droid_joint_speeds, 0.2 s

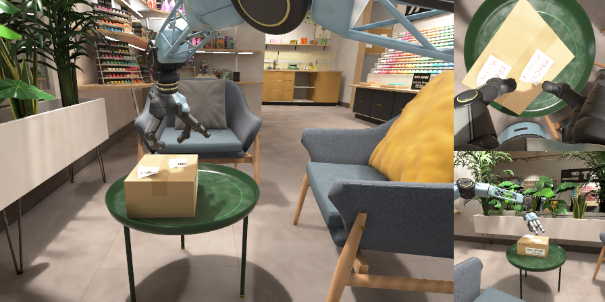R joints -14 71 -48 48 -139 -65 -102, 1010 -83 584, 15 -14 -98, -13 -98 12, 46, tips 0 -36 158, 30 124 157, 0 34 160, -30 124 157. Torso joints 163. Camera 321 437 815, 63 -73 -28, -75 -66 2

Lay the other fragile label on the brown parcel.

[0.00, 0.07, -0.11, -0.13, 0.09, -0.12, 0.70, 0.70, 0.000, 0.000, 0.000, 0.000, 0.000, 0.000, 0.000, 0.000, 0.000, 0.000, 0.000, 0.000, 0.000]
